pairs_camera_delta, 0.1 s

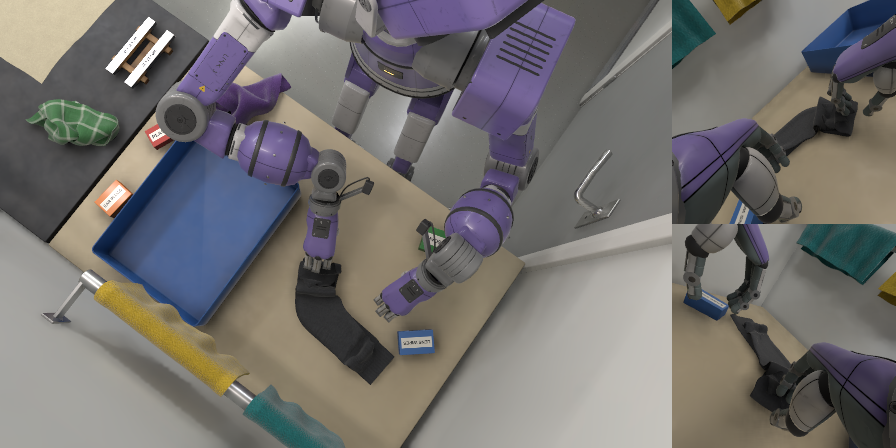R -23 67 1266, -4 37 93, -17 91 -37, 19, tips 15 31 125, 21 66 126, 3 65 126, -13 67 122. L 124 143 1210, 0 15 99, 78 -62 9, 40, tips 15 -19 124, 21 -75 125, 4 -75 125, -12 -75 122. Base. Camera 1302, 0 -15 -99

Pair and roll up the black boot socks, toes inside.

R: position x=+0 y=+2 z=-14 rotation rx=+1.6 ry=+0.0 rz=+0.0 grip=+15 thumb thumb_x=+0 thumb_y=-9 thumb_z=+0 index index_x=+0 index_y=+4 index_z=+0 middle middle_x=+1 middle_y=+6 middle_z=+0 ring ring_x=+0 ring_y=+5 ring_z=-1 | L: position x=+0 y=+0 z=+0 grip=-1 thumb thumb_x=+0 thumb_y=+0 thumb_z=+0 index index_x=+0 index_y=-1 index_z=+0 middle middle_x=+0 middle_y=+0 middle_z=+0 | base forward=+0 left=+0 turn_left=+0.0
